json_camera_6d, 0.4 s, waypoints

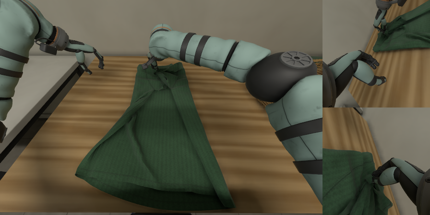R -29 -191 530, 14 43 89, -47 -77 44, 0, tips 11 36 104, 19 43 106, 4 36 104. L -262 -154 432, 0 63 78, -63 61 -49, 35, tips 13 -16 105, 17 -63 105, 3 -63 105. Base. Head 0 30. Camera 364, 0 -62 -78
{"right": {"position": [-0.029, -0.191, 0.530], "rotation": [-0.873, 0.479, -0.096, -0.468, -0.765, 0.442], "gripper": 0.000, "thumb": [0.011, 0.036, 0.104], "index": [0.019, 0.043, 0.106], "middle": [0.004, 0.036, 0.104]}, "left": {"position": [-0.262, -0.154, 0.432], "rotation": [0.778, 0.488, -0.395, -0.628, 0.608, -0.486], "gripper": 0.035, "thumb": [0.013, -0.016, 0.105], "index": [0.017, -0.063, 0.105], "middle": [0.003, -0.063, 0.105]}, "base": [0.000, 0.000, 0.000], "head": [-0.001, 0.523]}

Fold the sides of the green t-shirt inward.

{"right": {"position": [-0.043, -0.173, 0.553], "rotation": [-0.878, 0.476, -0.056, -0.446, -0.768, 0.460], "gripper": 0.000, "thumb": [0.018, 0.071, 0.083], "index": [0.015, 0.019, 0.092], "middle": [0.005, 0.027, 0.097]}, "left": {"position": [-0.262, -0.154, 0.432], "rotation": [0.778, 0.489, -0.395, -0.628, 0.608, -0.486], "gripper": 0.035, "thumb": [0.013, -0.016, 0.105], "index": [0.017, -0.063, 0.105], "middle": [0.003, -0.063, 0.105]}, "base": [0.000, 0.000, 0.000], "head": [-0.001, 0.525]}
